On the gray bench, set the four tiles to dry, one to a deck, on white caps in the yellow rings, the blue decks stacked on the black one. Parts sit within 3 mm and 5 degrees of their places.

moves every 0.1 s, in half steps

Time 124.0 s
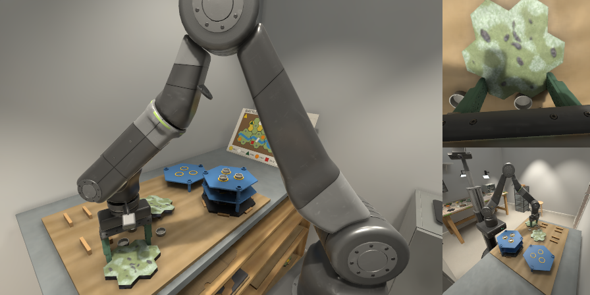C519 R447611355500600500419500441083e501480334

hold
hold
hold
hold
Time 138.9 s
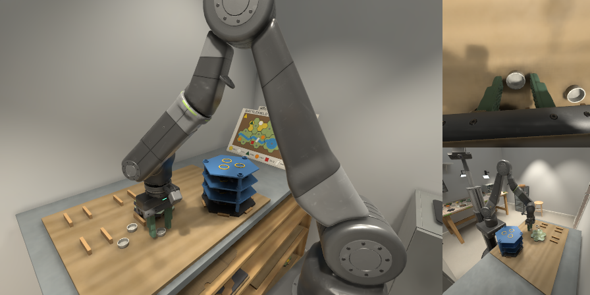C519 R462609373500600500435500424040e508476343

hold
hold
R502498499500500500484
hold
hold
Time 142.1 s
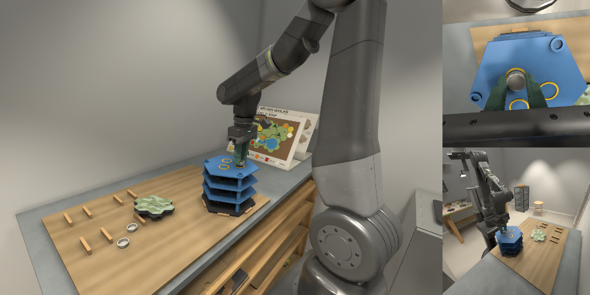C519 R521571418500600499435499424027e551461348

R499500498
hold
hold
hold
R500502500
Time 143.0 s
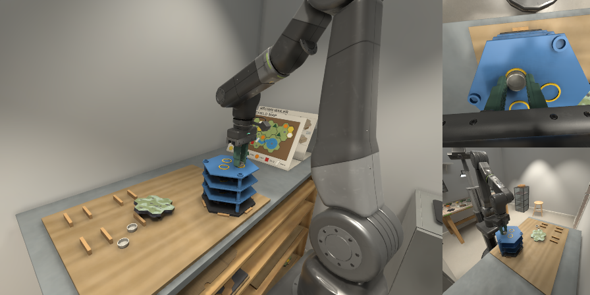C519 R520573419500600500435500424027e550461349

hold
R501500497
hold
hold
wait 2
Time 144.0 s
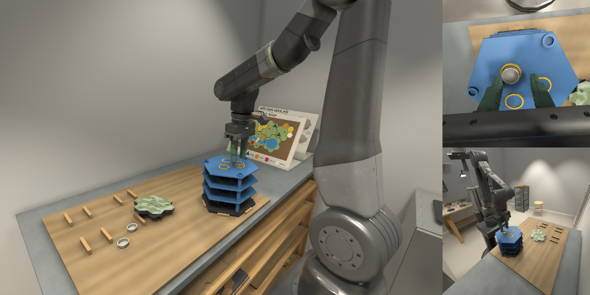C519 R517568416500600500435500424040e552460346

R415498435
R413512434
R413518434
R412520432
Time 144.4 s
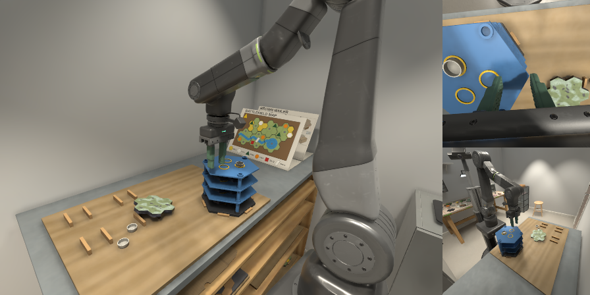C519 R498569402500600500435500424040e547461342

R412520432
R413518434
R413518434
R413520434
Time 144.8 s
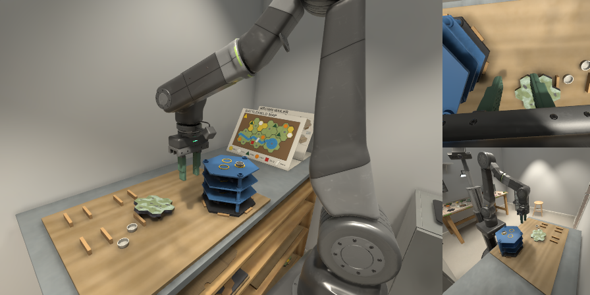C519 R478573388500600500435500424040e538462341

R413520434
R413520434
R415522435
R416526437
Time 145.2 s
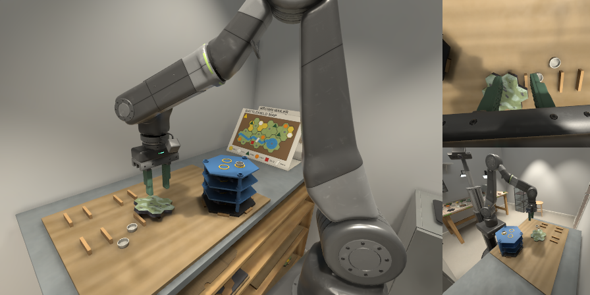C519 R459578374500600500435500424040e526466339

R421540439
R428556445
R444576458
R465588471
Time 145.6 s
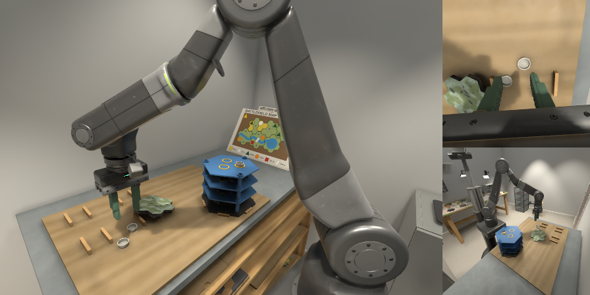C519 R443590362500600500435500424040e510474336

R483576485
R496552495
R503526501
hold
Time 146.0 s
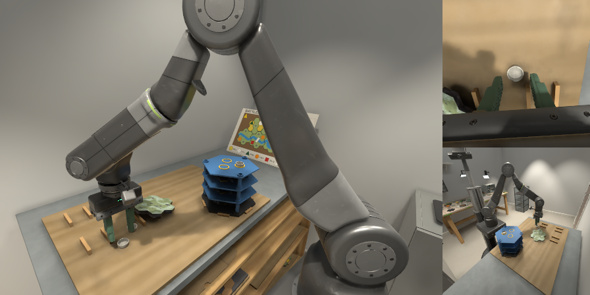C519 R440603361500600500435500424040e502479336

hold
hold
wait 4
R503516501
R503532501
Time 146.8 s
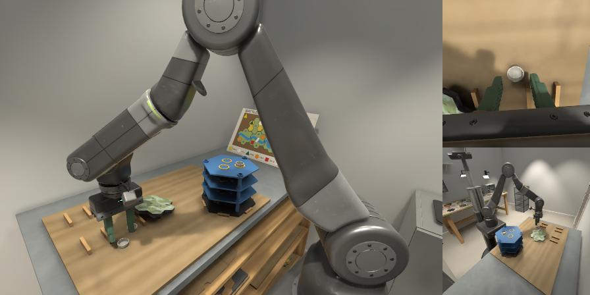C519 R440604361500600500435500424040e501480336

R504534500
R504526500
R504512500
hold
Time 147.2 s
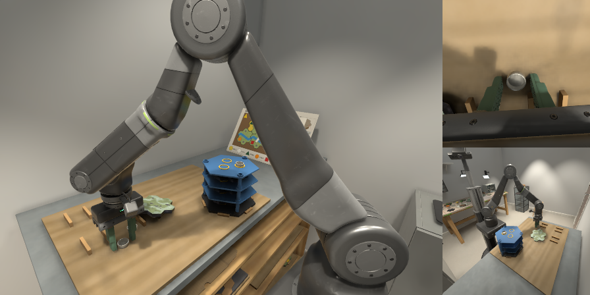C519 R441610361500600500435500424040e498483337

hold
R502498499500500500484
hold
hold
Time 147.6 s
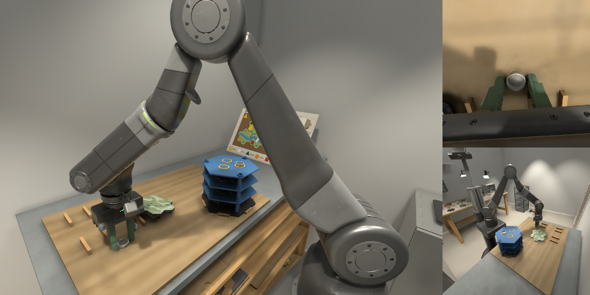C519 R440610361500600500435500424028e498483337

hold
hold
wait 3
R503478501
R506452504500502500500
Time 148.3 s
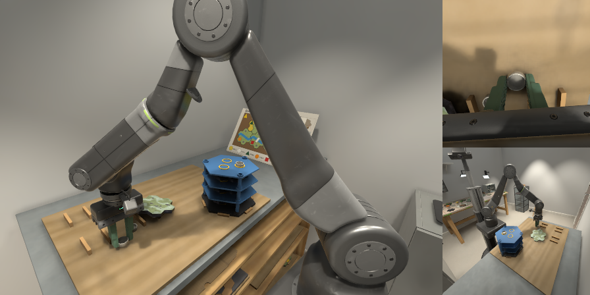C519 R440607361500600500435500424028e499482337

R519424516500504500500
R534410531500508500500
R550416549500514500500
R564432562500516500500
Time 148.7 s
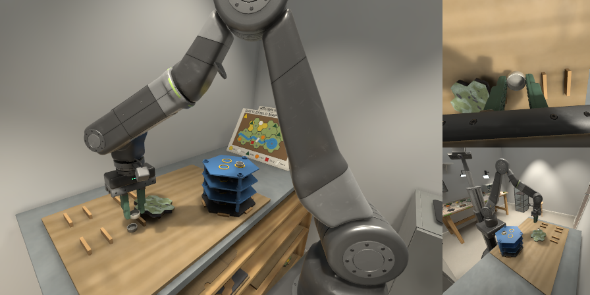C519 R449589369500600500429500430028e512473338

R572446570500518500500
R575456573500518500500
R577460577502518499500
R578462576502518499500
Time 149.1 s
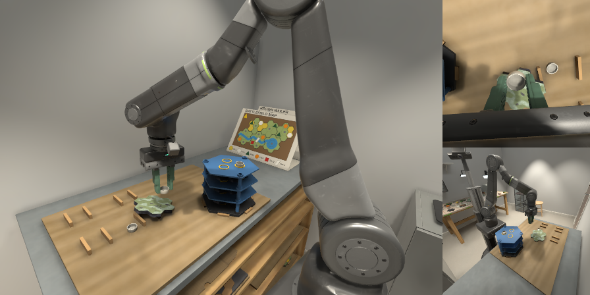C519 R463581383499600500421499439028e526467343

R578462576500518500500
R576462575499518498500
R576462575501518497500
R577462577502518499500
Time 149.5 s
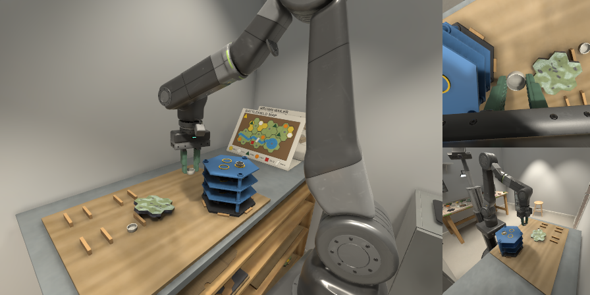C519 R482572402500600499413499451028e536464346

R578462576502518499500
R577462577502518499500
R577466577500518500500
R576474575499518498500
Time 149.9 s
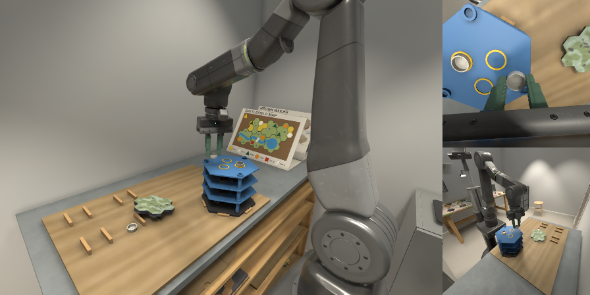C519 R497565416499600499407499462028e544463349

R569500569501514497500
R558528558502508499500
R535538533
R513534510
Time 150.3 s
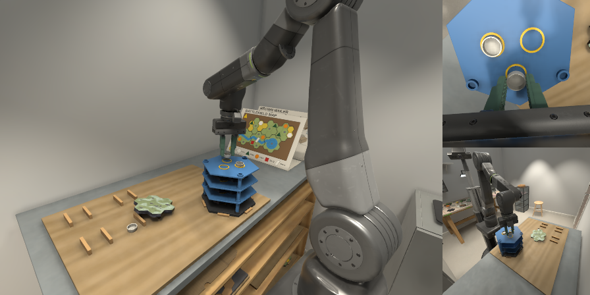C519 R509569428499600499405499469028e544464356

R502520499
hold
hold
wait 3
R498500496
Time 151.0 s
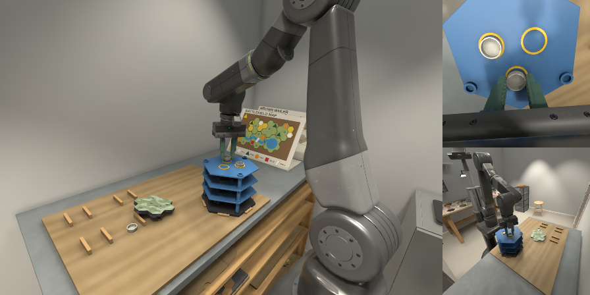C519 R509571429500600500405500469028e544465357

hold
hold
hold
R501500497
R503504497
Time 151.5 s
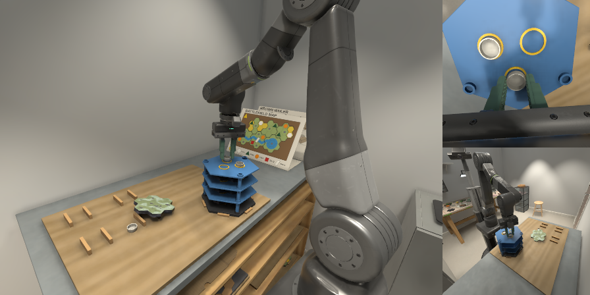C519 R509572428500600500405500469028e543465357

R501506497
R501508497500500500512
hold
hold
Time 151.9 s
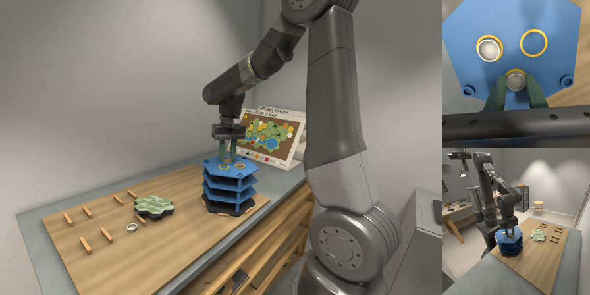C519 R509573428500600500405500469038e543465358

hold
hold
hold
R498478496
R490462491500502500500
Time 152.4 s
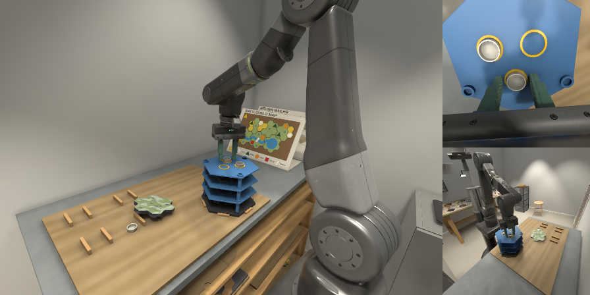C519 R509572428500600500405500469040e543464357

R461466468500506500500
R432482445500508500500
R416500433500512500500
R416514431500516500500
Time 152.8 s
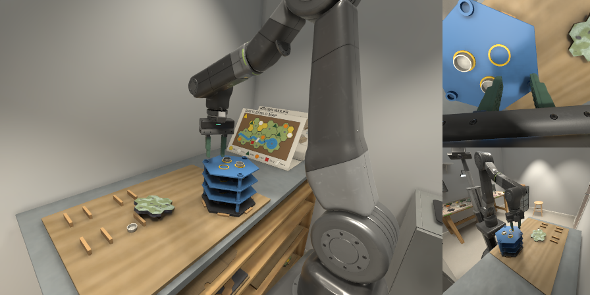C519 R496567418500600500403500475040e542464352

R416522431500518500500
R415522433500518500500
R415520433498518501500
R415520433499518503500
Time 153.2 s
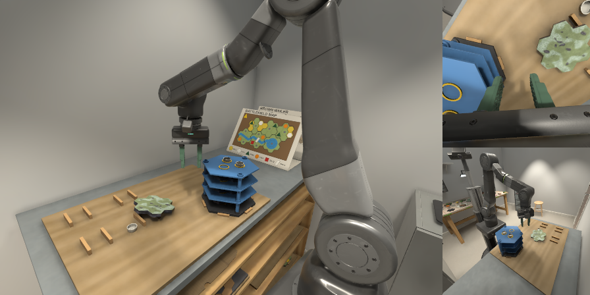C519 R477572404501600500401501489040e533465349

R416522433501518502500
R416522433500518500500
R416524433498518501500
R417528434499518503500
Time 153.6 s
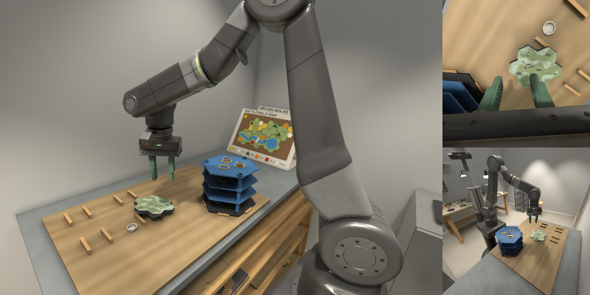C519 R458577389501600500400501503040e522469346

R423540438501518502500
R432556445501516502500
R449578458498514501500
R465588471498512501500
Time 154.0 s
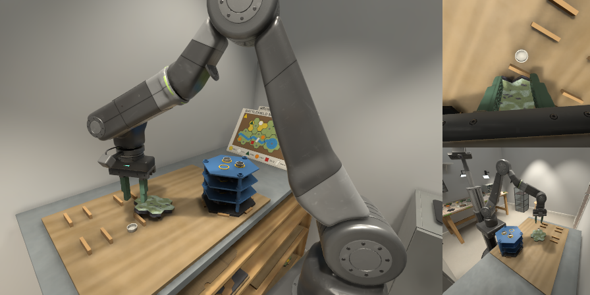C519 R444587379500600501401500514040e508476343

R483576485501508502500
R498554494
R504526498
hold
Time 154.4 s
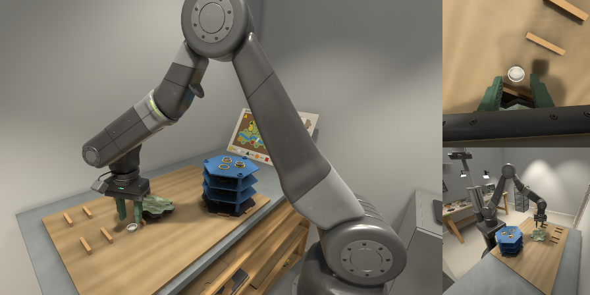C519 R440603376500600501402500518040e501481344

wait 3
R503498501
R503498503
hold
hold
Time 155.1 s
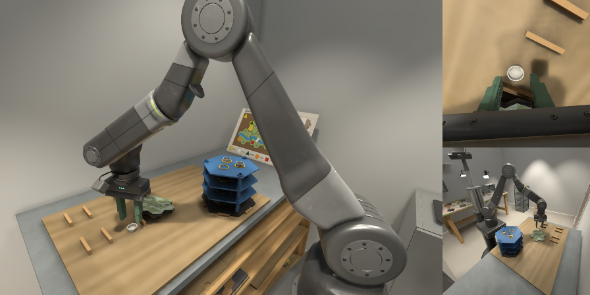C519 R440603376500600500402500518040e501481344

hold
R504516498
R504532498
R504534498
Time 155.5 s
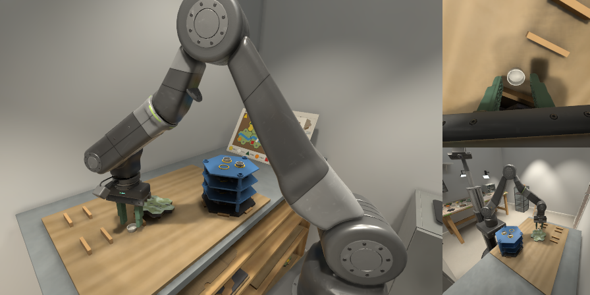C519 R440607376500600500402500518040e499483344

R504526498
R504512498
hold
hold
R503500501498500501485
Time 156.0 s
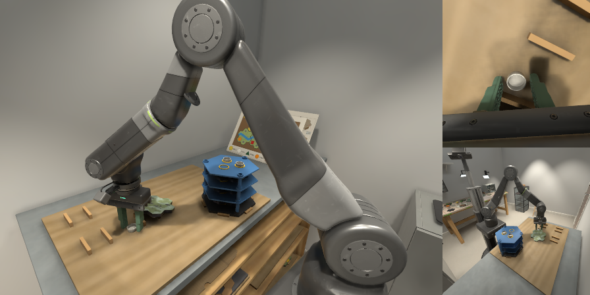C519 R440610376500600500402500518040e497485345

hold
R503498501500500500500
hold
hold
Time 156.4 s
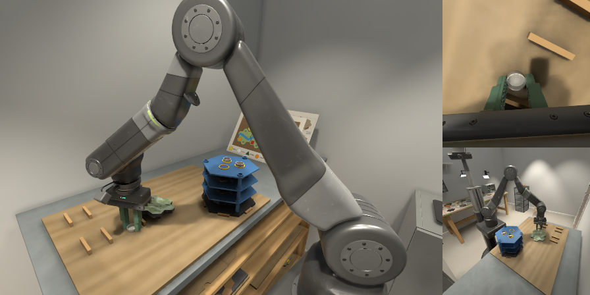C519 R440610376500600500402500518028e497485345

hold
hold
R502498499500500500496
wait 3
R503480501
R504456500
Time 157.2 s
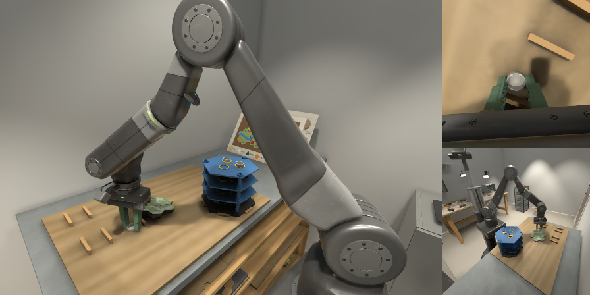C519 R440608376500600500402500518028e498484345

R510426504
R519404510
R534400519
R548408528
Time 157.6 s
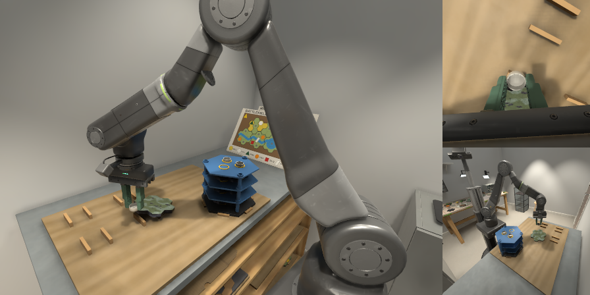C519 R444590378500600500402500518028e509475343

R564426536
R578444544
R589460550
R593470553
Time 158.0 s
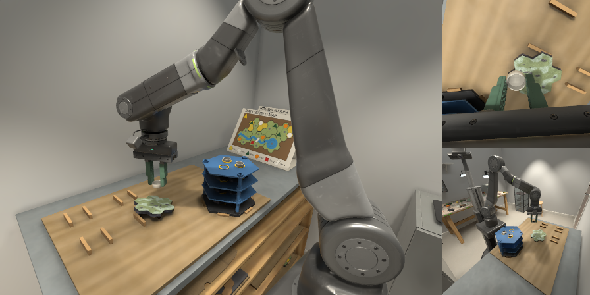C519 R460577387500600500402500518028e525468344

R593476553
R593476553
R593476553
R593476553
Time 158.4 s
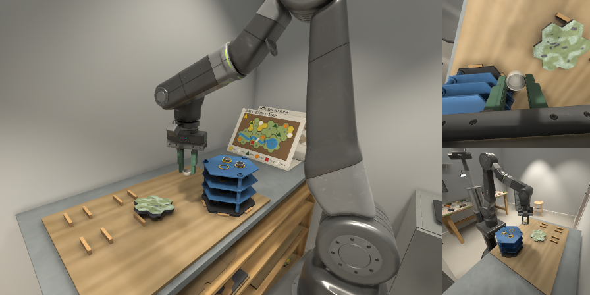C519 R480572399500600500402500518028e537463345

R593478553
R591480554
R588486551
R579496546
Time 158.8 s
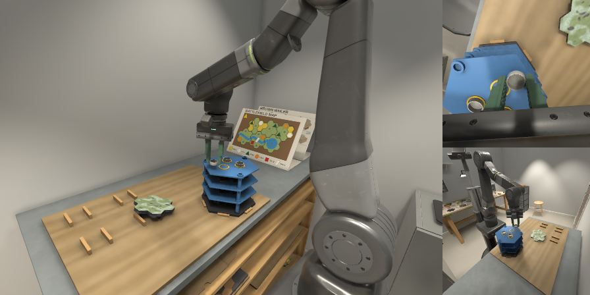C519 R500568410500600500402500518028e546461346

R551512529
R520524511
R503518501
R499506498
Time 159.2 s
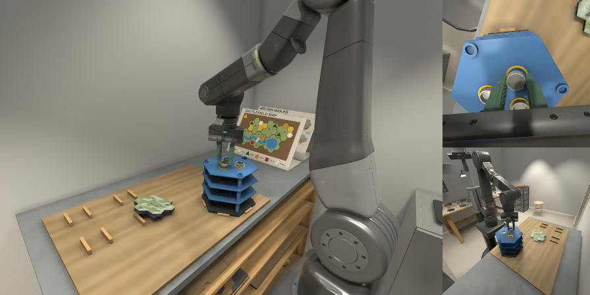C519 R507571414500600500402500518028e547462348

hold
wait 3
R499500498
R498500496
hold
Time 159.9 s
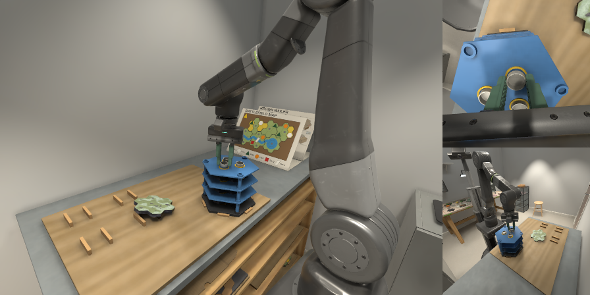C519 R506572414500600500402500518028e547462348

hold
hold
R502500499
R503504501
R500508500
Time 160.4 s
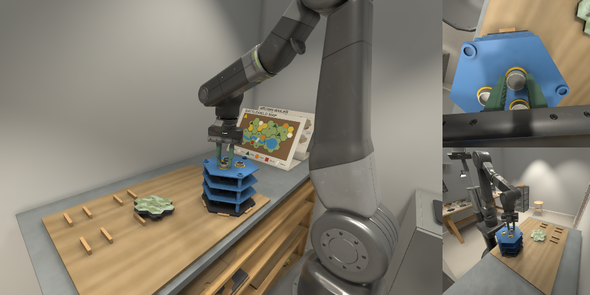C519 R507572414500600500402500518028e546462348

R500508500500500500513
hold
hold
hold
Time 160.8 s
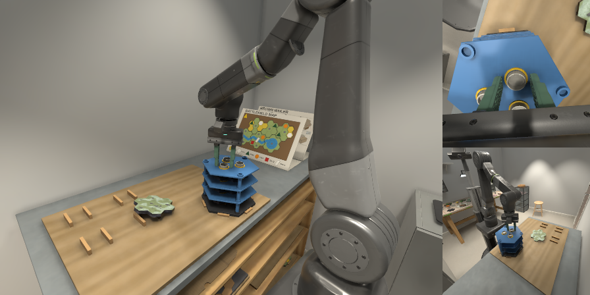C519 R507573414500600500402500518041e546462349

R501500497
hold
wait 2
R500480500500500500540
R493460499500500500540
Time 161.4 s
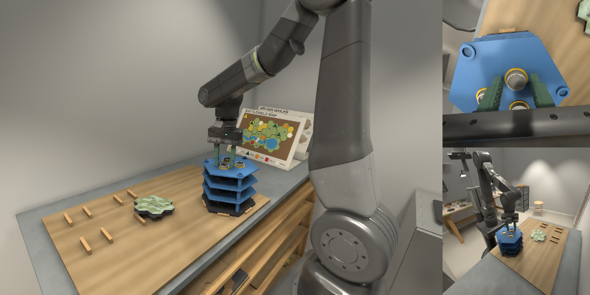C519 R507573414500600500402500518041e546462348

R459454495499500503540
R423462492495498504540
R402488492493498505540
R396510493492498507540
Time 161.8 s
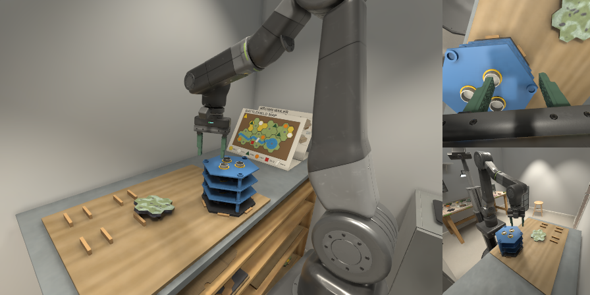C519 R492565413498600497402498517077e542463349

R395522491492498507526
R395526491492498507500
R397536490493498509500
R404546492493496509500
